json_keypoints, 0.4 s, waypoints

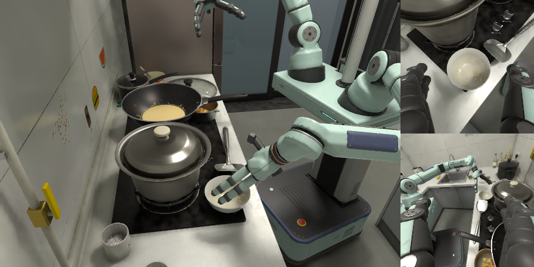R 518 -203 468, 5 92 -40, 96 -15 -23, 152, tips 0 -92 177, 15 90 178, -15 90 178. L 699 284 147, 28 -54 -79, -89 -46 -1, 152, tips 0 98 174, 15 -96 175, -15 -96 175. Camera 1068 834 770, -33 -75 -58, -91 41 -1
{"right": {"points": [512.1, -312.8, 515.7, 435.4, -189.7, 487.7, 601.3, -215.8, 448.9], "thumb": [0.0, -91.8, 176.7], "index": [15.2, 90.1, 178.2], "middle": [-15.2, 90.1, 178.2]}, "left": {"points": [664.8, 348.9, 242.2, 622.2, 244.7, 146.5, 775.5, 323.4, 147.6], "thumb": [0.0, 97.5, 173.9], "index": [15.2, -96.2, 175.1], "middle": [-15.2, -96.2, 175.4]}}

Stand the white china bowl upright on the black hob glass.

{"right": {"points": [512.2, -312.9, 515.8, 435.6, -189.8, 487.6, 601.4, -215.9, 449.0]}, "left": {"points": [660.1, 359.0, 263.8, 617.0, 254.8, 168.4, 770.5, 333.0, 169.2], "thumb": [0.0, 97.9, 173.2], "index": [15.2, -96.1, 175.2], "middle": [-15.2, -96.0, 175.5]}}
